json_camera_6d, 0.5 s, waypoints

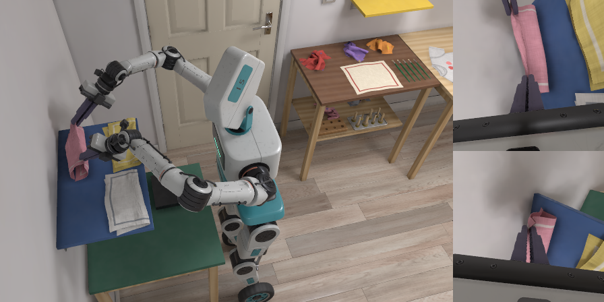R -586 -114 1608, -66 73 20, 62 38 69, 7. L -516 21 1496, -78 23 58, 62 38 68, 2. Base. Camera 2419, 1 -65 -76
{"right": {"position": [-0.586, -0.114, 1.608], "rotation": [-0.425, -0.574, 0.700, 0.622, 0.377, 0.686], "gripper": 0.007}, "left": {"position": [-0.516, 0.021, 1.496], "rotation": [0.059, -0.895, 0.441, 0.624, 0.378, 0.684], "gripper": 0.002}, "base": [0.000, 0.000, 0.000]}

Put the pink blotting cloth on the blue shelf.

{"right": {"position": [-0.561, -0.106, 1.626], "rotation": [-0.413, -0.569, 0.712, 0.673, 0.336, 0.659], "gripper": 0.006}, "left": {"position": [-0.493, 0.029, 1.512], "rotation": [0.042, -0.903, 0.428, 0.673, 0.342, 0.656], "gripper": 0.003}, "base": [0.000, 0.000, 0.000]}
